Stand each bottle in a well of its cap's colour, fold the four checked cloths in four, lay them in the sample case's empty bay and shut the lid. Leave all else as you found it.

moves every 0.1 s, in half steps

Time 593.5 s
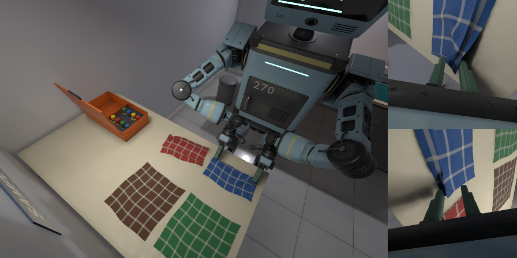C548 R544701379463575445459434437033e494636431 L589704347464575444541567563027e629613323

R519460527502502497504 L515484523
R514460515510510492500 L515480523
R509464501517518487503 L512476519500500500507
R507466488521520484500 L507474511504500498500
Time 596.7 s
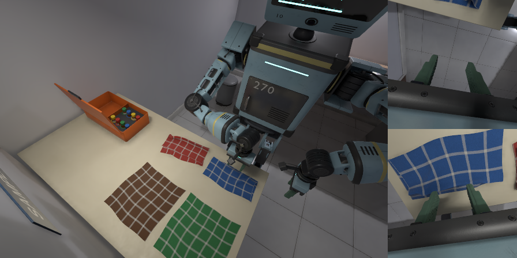C548 R562691358500600501417500555053e513645416 L611679324500600500554500584054e678588314

hold
hold
hold
R499514497
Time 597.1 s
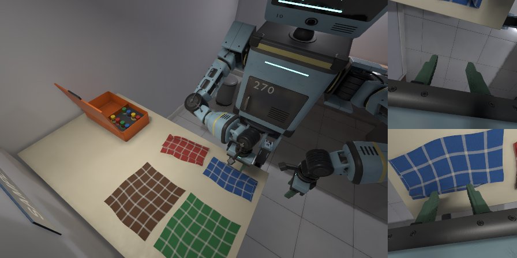C548 R562691357500600500416500555053e513645416 L611679324500600500554500584054e678588314

R500530493
R498546492
R497556489
R499556495
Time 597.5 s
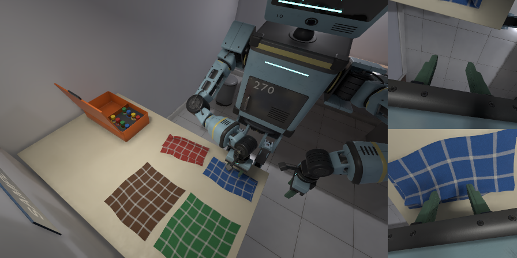C548 R562701355500600501416499555053e515648417 L611679324500600500554500584054e678588314

R498548499500500500500
R500536500
R500526500
R500512500
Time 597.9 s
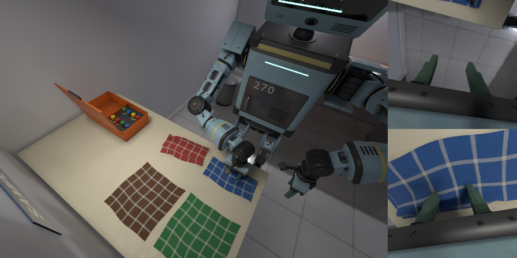C548 R562708355500600501417499555053e517650418 L611679324500600500554500584054e678588314

R500504500
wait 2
R500504500
R500510500
R500512500
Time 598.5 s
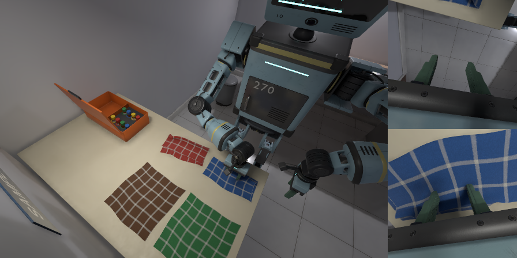C548 R562710355500600501417500555053e518651418 L611679324500600500554500584054e678588314

R500512500
R499510502
hold
R499508502
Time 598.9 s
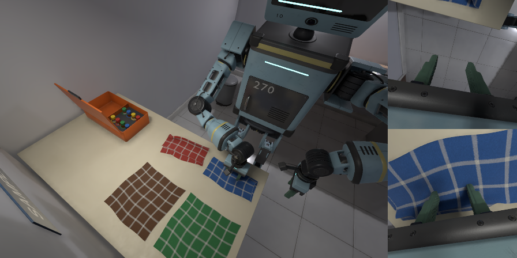C548 R562710355501600500416501555053e518651419 L611679324500600500554500584054e678588314

hold
R499506502502500501495
hold
hold
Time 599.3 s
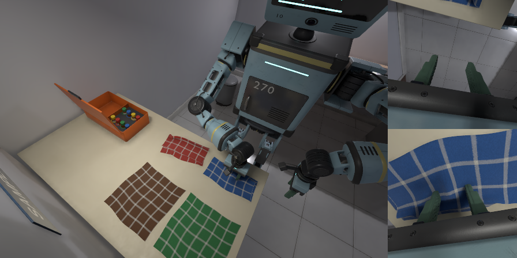C548 R562710355501600500416501555048e518651418 L611679324500600500554500584054e678588314

hold
R498506503501500503494
hold
R499508502502500501500
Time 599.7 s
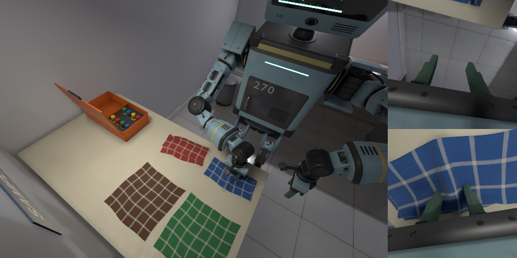C548 R562710355500600500416500555042e518651418 L611679324500600500554500584054e678588314

hold
R498508503502500501495
R498506503
hold
R498508503
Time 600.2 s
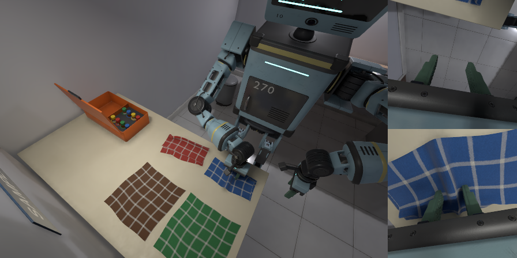C548 R562710355501600500416500555037e518651418 L611679324500600500554500584054e678588314

R498508503502500501494
hold
L498500499
hold
R498506503502500501494
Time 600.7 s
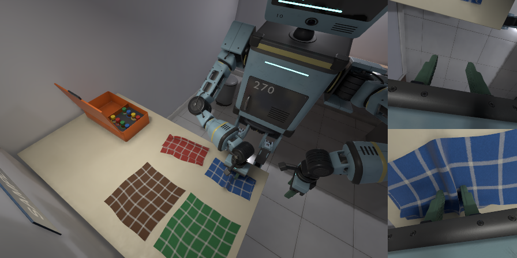C548 R562710355501600500416501555031e518651418 L611679324500600500554500584054e678588314

hold
hold
R499508502
R499508502502500501495
hold
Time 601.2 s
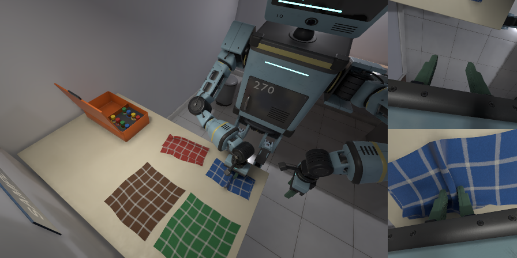C548 R562710355501600500416500555021e518651418 L611679324500600500554500584054e678588314

hold
hold
R496506502502500501494
hold
R496508502
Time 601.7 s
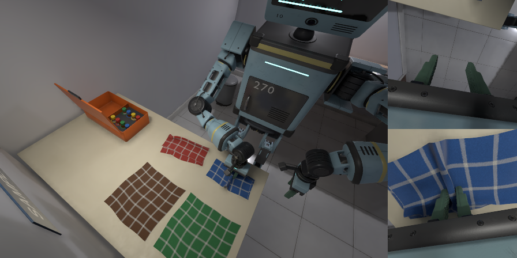C548 R562710355501600500416500555015e518651418 L611679324500600500554500584054e678588314

hold
R498508503501500503495
hold
hold
hold
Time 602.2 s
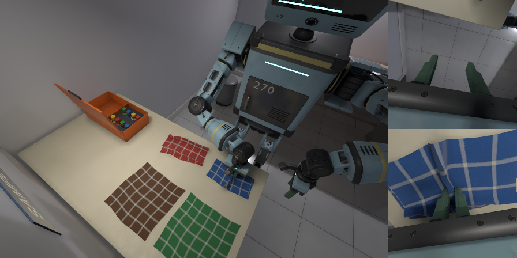C548 R562710355500600500416500555012e518651418 L611679324500600500554500584054e678588314

R498506503502500501495
hold
R496508502
hold
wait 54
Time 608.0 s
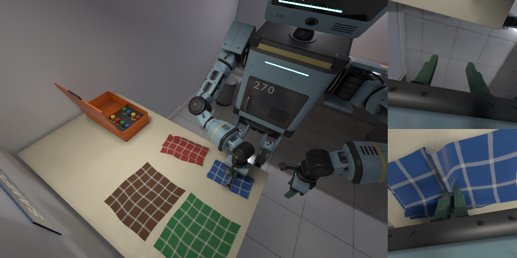C548 R562710355500600500416500555008e518651418 L611679324500600500554500584054e678588314

R496496502
R496482502
R500464500500502500500
R501450498
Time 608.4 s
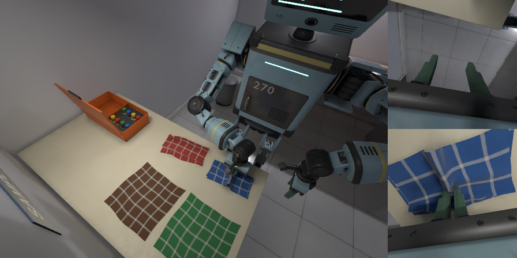C548 R562704355500600500417500555008e517650418 L611679324500600500554500584054e678588314

R500444500
R498442499
R500444500
R501442498
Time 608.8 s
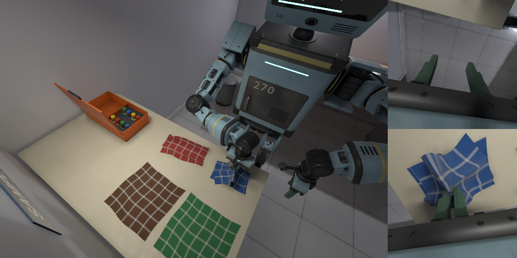C548 R562691355500600500417500555008e515647416 L611679324500600500554500584054e678588314

R504442498e489470480
R506442494e481452473
R511448493e486448469
R517454487e496450467
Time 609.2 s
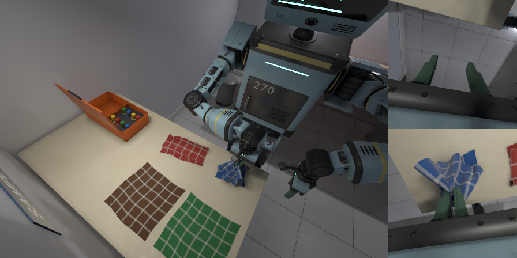C548 R564679354500600500417500555008e512638410 L611679324500600500554500584054e678588314

R523466485e503456467
R525476485e507460469
R521486487e510476478
R516490489e511490486
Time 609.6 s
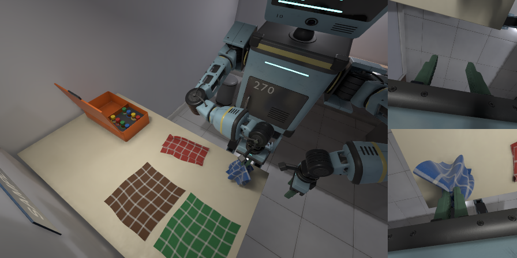C548 R569674351500600501417499555008e513630404 L611679324500600500554500584054e678588314

Re506496494
hold
hold
hold
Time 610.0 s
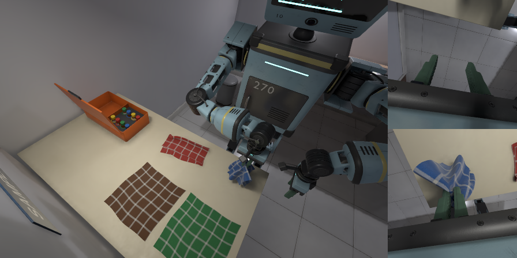C548 R569674350500600501417500555008e514629403 L611679324500600500554500584054e678588314

hold
hold
hold
hold
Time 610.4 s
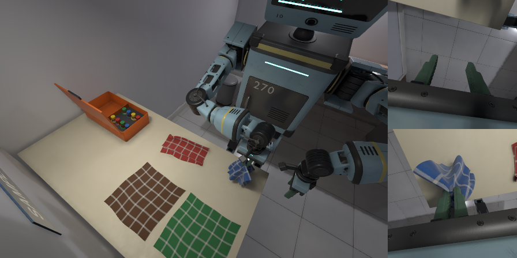C548 R569674350500600501417500555008e514629403 L611679324500600500554500584054e678588314

hold
hold
hold
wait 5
R497498498501494503500
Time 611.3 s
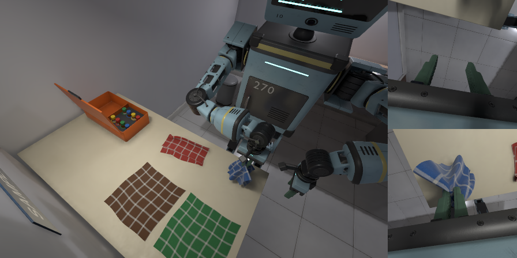C548 R569674350500600501417500555008e514629403 L611679324500600500554500584054e678588314

R493498496501488505500
R487498495502480508500
R482498494502474508500
R481496493504472509500
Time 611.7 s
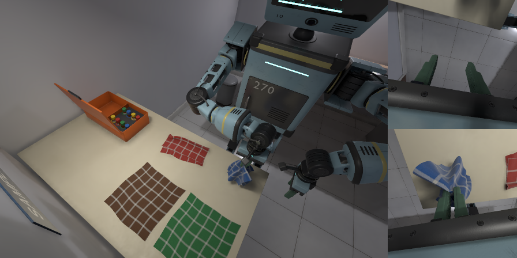C548 R566674349495600501410495543008e514627402 L611679324500600500554500584054e678588314

R479498492503470511500
R479498492503470511500
R476498493503470511500
R476498493503470511500
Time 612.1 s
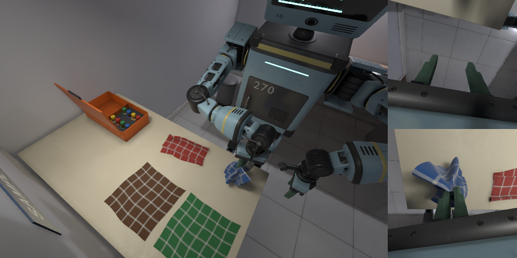C548 R563673348487599502404487524008e514623401 L611679324500600500554500584054e678588314

R476498493502470513500
R477498496502470513500
R477498496503470511500
R475500495503470511500
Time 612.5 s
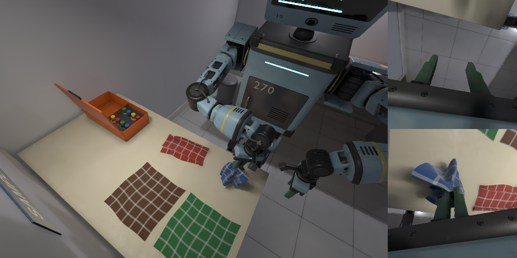C548 R557673347477597499403477498008e513620400 L611679324500600500554500584054e678588314

R476500493500470512500
R476498493497470512500
R478500494495470513500
R476502493494470515500
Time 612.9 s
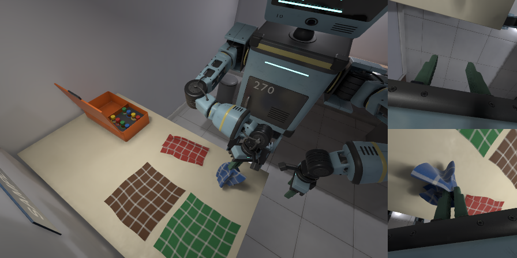C548 R552673345469595491408468477008e510617401 L611679324500600500554500584054e678588314

R475502495494472515500
R475502495493472512500
R475504495493472512500e479482513
R475504495495470513500
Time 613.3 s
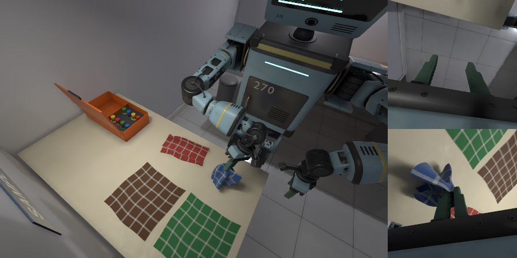C548 R546674344463590478419457460008e506614403 L611679324500600500554500584054e678588314

R475504495495470513500
R474506496493472512500
R474504496493474512500
R479504497494476510500
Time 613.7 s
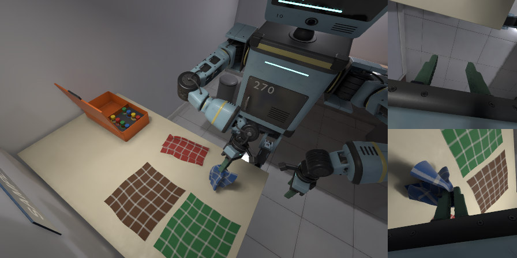C548 R541675343460585466434448446008e502612407 L611679324500600500554500584054e678588314

R483504497496482507500
R488504500499486506500
R491502499499490506500
hold
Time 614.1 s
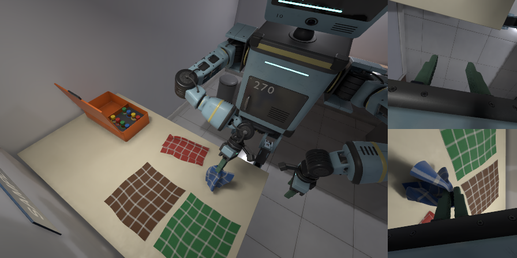C548 R538675343460582460443443440008e499611409 L611679324500600500554500584054e678588314

hold
hold
hold
hold
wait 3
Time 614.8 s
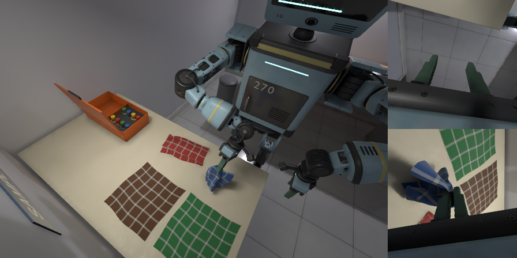C548 R538675343460582459444443440008e499611409 L611679324500600500554500584054e678588314

R507498509501498498500
R515496518502498497500
R522494529503500495500
R529496538505502496500
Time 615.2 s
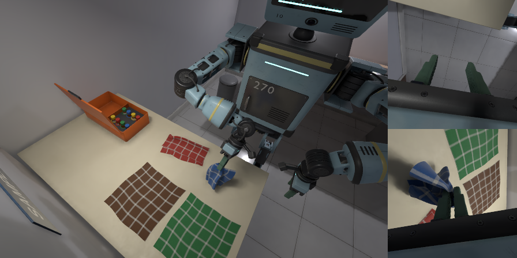C548 R541675346462584460443445439008e499611410 L611679324500600500554500584054e678588314

R535496544508502495500
R539496544509500493500e503500495
R539496544507500492500e503500495
R538500546506500494500e505506496
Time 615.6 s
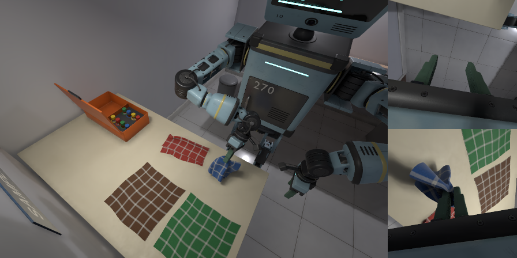C548 R549674356466587465440451437007e499612409 L611679324500600500554500584054e678588314

R538500546506500494500
R539502544509500493500
R538504546509500493500
R538504546509500493500
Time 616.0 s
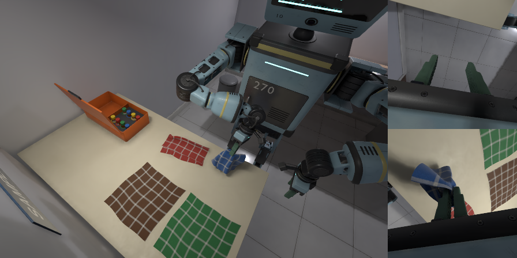C548 R557674366470590469438457434007e501614408 L611679324500600500554500584054e678588314

R539506544510500492500
R537510540511500490500
R515522518513500487500
R493536496516502484500
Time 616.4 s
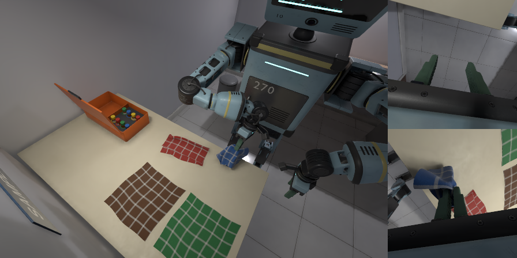C548 R564677373477595476435467431007e502619408 L611679324500600500554500584054e678588314

R477542480516502484500
R473540475516500484500
R474538473517500482500e485502517
R474536473519500483500e490502513
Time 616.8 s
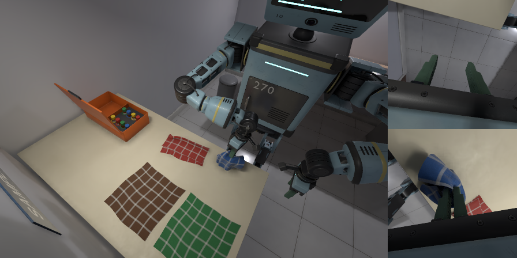C548 R558686368489599489432485429007e499621413 L611679324500600500554500584054e678588314

R472534472519500483500
R472534472520500482500
R472536472520500482500
R474534473521500480500
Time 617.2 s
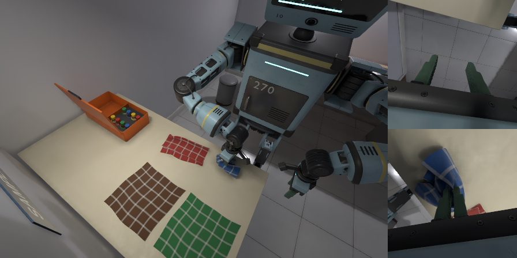C548 R552693362503600504431505428007e499623415 L611679324500600500554500584054e678588314

R474532473522500478500
R475530471522500478500
R475528471521500480500
R474526473521500480500
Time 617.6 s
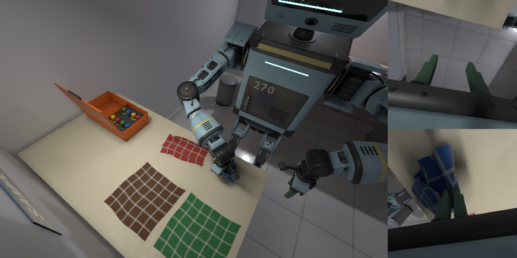C548 R547700356519596521434528430007e504628412 L611679324500600500554500584054e678588314

R476520477520500482500
R482516480516500484500
R484510484512500491500
R488508488509502493500
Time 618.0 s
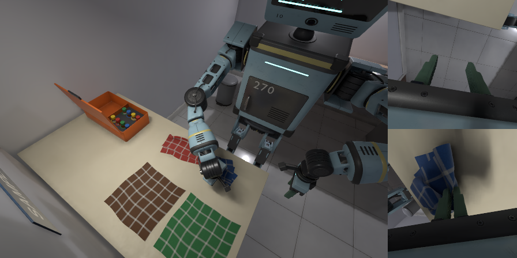C548 R543703351530589533439545435007e512630405 L611679324500600500554500584054e678588314

hold
R498502499
R500500500500500500500
hold
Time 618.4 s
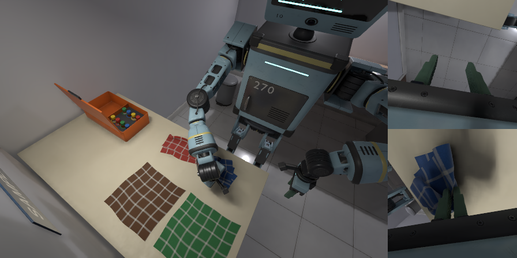C548 R542704351533588534439547436007e514631404 L611679324500600500554500584054e678588314

R500500500
hold
L495500501503500502500
L482504508507502504500
L465506512512506507500
